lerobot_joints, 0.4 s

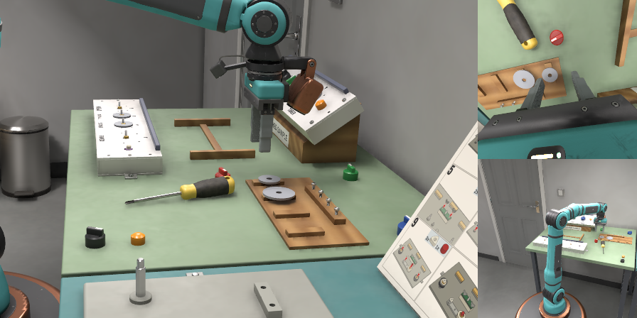R joints 3 4 98 0 78 -22, 690 -27 86, 0 1 -100, -33 94 1, 54. Base. Camera 774 -1249 448, -10 95 -31, 99 11 4
{"j1.pos": 2.6, "j2.pos": 3.6, "j3.pos": 98.2, "j4.pos": 0.4, "j5.pos": 78.3, "j6.pos": -22.2, "grip.pos": 49, "forward.pos": 0.0, "left.pos": 0.0, "turn_left.pos": 0.0}

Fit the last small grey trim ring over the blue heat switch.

{"j1.pos": 3.9, "j2.pos": 6.0, "j3.pos": 98.3, "j4.pos": 0.1, "j5.pos": 75.5, "j6.pos": -23.1, "grip.pos": 49, "forward.pos": 0.1, "left.pos": 0.2, "turn_left.pos": 0.0}
